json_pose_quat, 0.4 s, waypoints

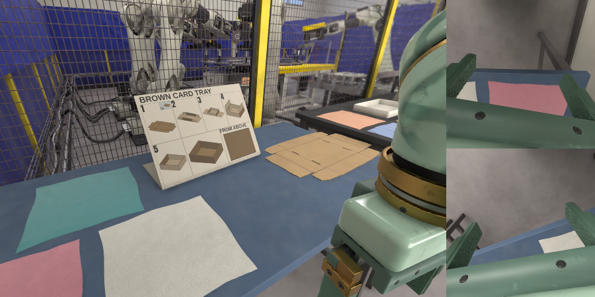R 333 -217 181, 0 0 -100, -1 100 0, 110. L 303 174 183, 0 0 -100, 0 100 0, 110. Base. Head -20 25. Camera 260 -31 406, 85 -31 -43, -34 -94 0
{"right": {"position": [0.333, -0.217, 0.181], "rotation": [0.002, -0.005, 1.000, 0.002], "gripper": 0.110}, "left": {"position": [0.303, 0.174, 0.183], "rotation": [0.002, 0.000, -1.000, 0.000], "gripper": 0.110}, "base": [0.000, 0.000, 0.000], "head": [-0.350, 0.439]}

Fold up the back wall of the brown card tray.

{"right": {"rotation": [-0.001, 0.000, 1.000, 0.000]}, "base": [0.005, -0.024, 0.005], "head": [-0.352, 0.441]}
